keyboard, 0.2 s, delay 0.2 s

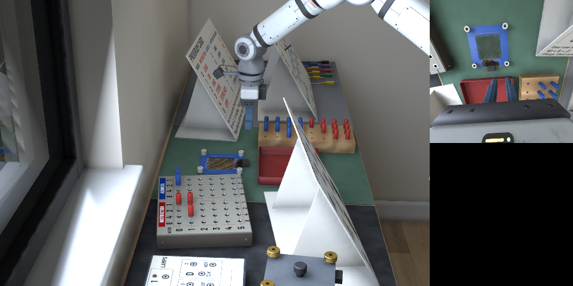R 91 767 1742, -1 100 0, 6 0 100, 18. Base. Camera 880, 0 43 90, 100 0 0

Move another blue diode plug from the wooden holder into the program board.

> d19 f4 w38 e1
